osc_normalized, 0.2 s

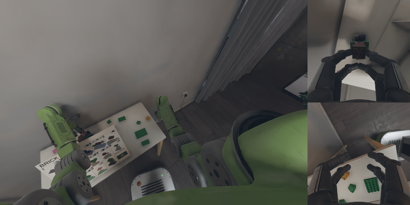R 508 -200 70, -1 1 -100, -100 10 1, 44, tips 18 -30 147, 18 30 146, -18 30 147, -18 -30 147. L 533 406 169, -1 -1 -100, -82 -57 1, 25, tips 18 20 146, 18 -21 146, -18 -6 141, -18 4 141. Base. Camera 105 -19 912, 57 -17 -81, -29 -96 0

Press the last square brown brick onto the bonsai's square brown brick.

[0.000, 0.000, 0.000, 0.000, 0.000, 0.000, 0.31, 0.000, 0.000, 0.000, 0.000, 0.000, 0.000, 0.000, 0.000, 0.000, 0.000, 0.000, 0.000, -0.083, 0.085, -0.088, 0.003, 0.006, 0.055, 0.85, 0.000, 0.000, 0.000, 0.000, 0.000, 0.000, 0.000, 0.000, 0.000, 0.000, 0.000, 0.000, 0.000, 0.000, 0.000]
